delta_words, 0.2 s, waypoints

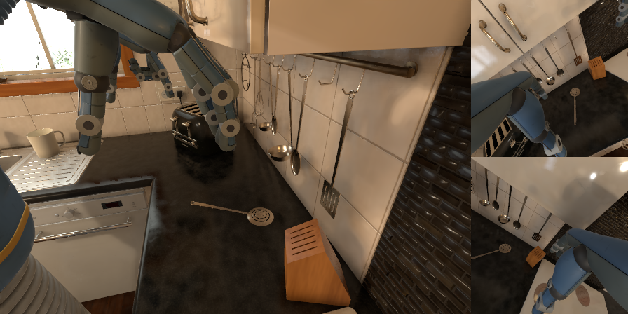R -116 131 313, 0 100 0, 98 0 22, 154, tips 26 -17 196, 37 167 199, 7 168 200, -22 168 194. L -287 165 710, 1 100 1, -98 1 -22, 103, tips 27 15 197, 27 -158 199, 11 -70 120, -18 -64 107. Camera 611, -1 48 87, 100 2 0

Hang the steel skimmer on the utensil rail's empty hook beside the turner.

R right 1 down 1 tipaway 0 L right 28 down 88 away 1 tipaway 2 tipright 10 close 28t500482501i500524500m500500500r500500501
